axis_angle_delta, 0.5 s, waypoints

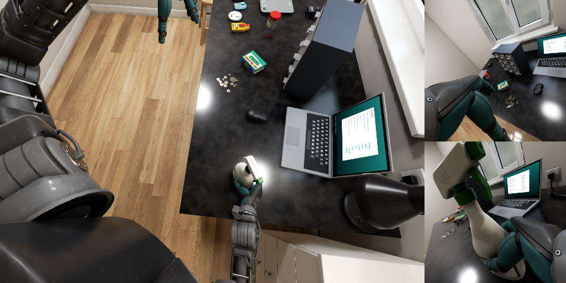R 371 49 87, 25 78 -57, 95 -31 -2, 51, tips 15 24 124, 21 89 126, 4 90 125, -13 89 122. L 446 434 473, 0 0 -100, -100 0 0, 96, tips 15 12 123, 21 -106 124, 4 -106 125, -13 -107 122. Base. Head 47 69. Camera 198 41 807, 25 26 -93, 73 -69 0

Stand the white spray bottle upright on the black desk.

right position: 0.1 1.2 1.8; rotation: 0.04 0.04 1.00 4.0; gripper: 3.6; thumb: 0.4 3.7 -1.6; index: -0.1 -2.6 -0.3; middle: 0.0 -1.3 -0.2; ring: 0.0 -0.7 0.0
left position: 0.0 0.0 0.1
base: 0.0 0.0 0.0
head: -0.9 -0.4
